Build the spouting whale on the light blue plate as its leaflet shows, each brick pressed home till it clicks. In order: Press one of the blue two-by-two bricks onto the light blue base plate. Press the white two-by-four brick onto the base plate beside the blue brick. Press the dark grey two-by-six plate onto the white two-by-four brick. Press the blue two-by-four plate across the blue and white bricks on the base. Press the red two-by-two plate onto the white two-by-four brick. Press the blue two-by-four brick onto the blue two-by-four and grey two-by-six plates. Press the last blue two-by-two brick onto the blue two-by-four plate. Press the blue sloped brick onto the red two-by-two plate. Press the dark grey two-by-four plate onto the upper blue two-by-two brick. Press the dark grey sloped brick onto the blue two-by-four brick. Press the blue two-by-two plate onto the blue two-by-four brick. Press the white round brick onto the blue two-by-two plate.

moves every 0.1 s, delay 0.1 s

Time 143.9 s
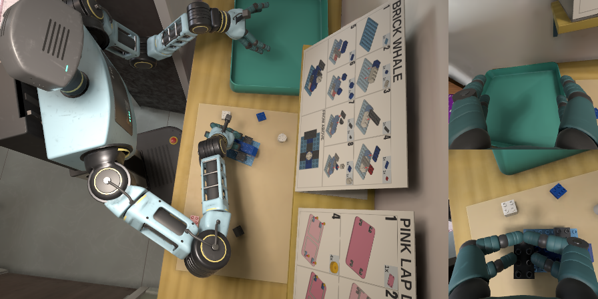C577 R502767332519586548593501462000t519493608i519507608m481519609r481483609e490689236 L531716403587547517504528404112t519566631i519434631m481434631r481566631e428744398

Rm500497499
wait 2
R499499500
R499497500
R499497501
hold
R499500501
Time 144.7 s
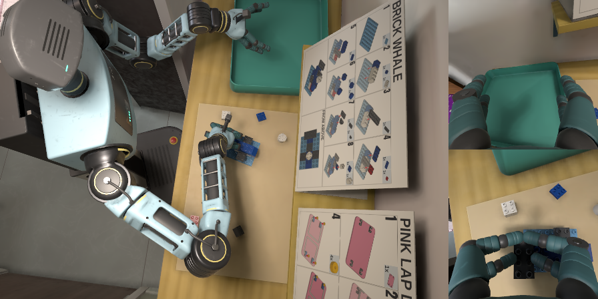C577 R502766332519586548592501462000t519493608i519507608m481519609r481482609e490689236 L531716403587547517504528404112t519566631i519434631m481434631r481566631e429744398

R499501501
R499502500
R499502500
hold
hold
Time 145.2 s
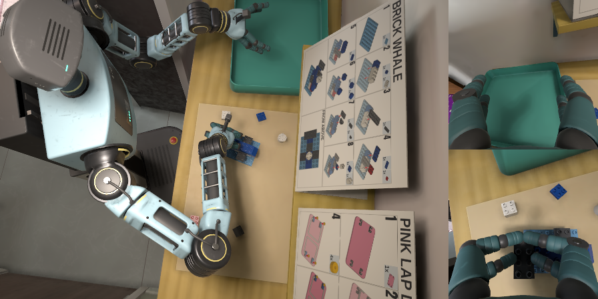C577 R502767332519586548593501462000t519493608i519507608m481519609r481482609e490689236 L531716403587547517504528404112t519566631i519434631m481434631r481566631e428744398

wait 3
R499502500500500502500
R499504500501500503500
R499506500501500503500
R499507500501500503500
R499508500501500503500
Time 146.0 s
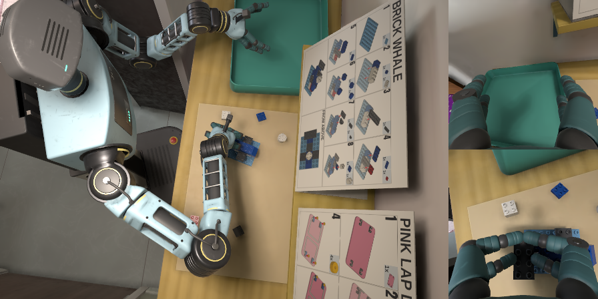C577 R502767332516586549593504462000t519493608i519507608m481519608r481482608e490689236 L530716403587547517504528404112t519566631i519434631m481434631r481566631e428744398

R499508499502500503500
R499508499
R499508499
R499508499
hold
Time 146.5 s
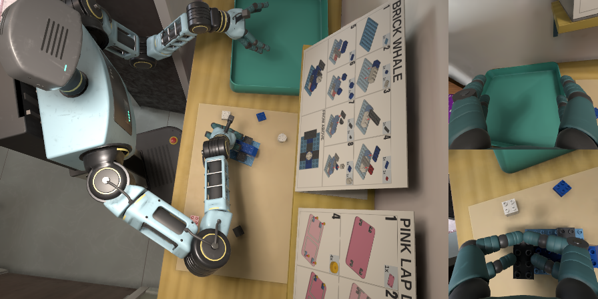C577 R502769332514586549593507463000t519493608i519507608m481518607r481482608e490689236 L530716403587547517504528404112t519566631i519434631m481434631r481566631e429744398

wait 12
R499503500
R499501500
R499500500t500497500i500503499m500499501r500503499
R499498500t500491501i500509501m500501502r500501500
R499497500t500487501i500512501m500502502r500499500
R499496500i500511501m500503502r500498500
